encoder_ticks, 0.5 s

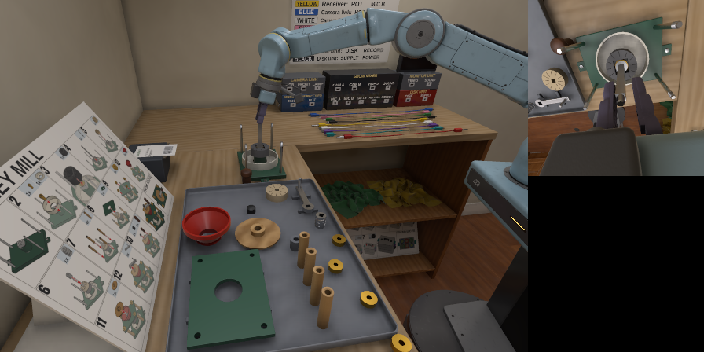R joints 12 62 6 42 -20 74 -46, 795 -113 157, 23 6 -97, 26 -97 0, 18. Torso joints 581. Camera 710 713 451, 8 -86 -50, -100 -9 0
2186,2759,2112,2525,1824,2893,1524,18,581

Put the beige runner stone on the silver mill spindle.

2176,2726,2100,2485,1798,2984,1493,58,581
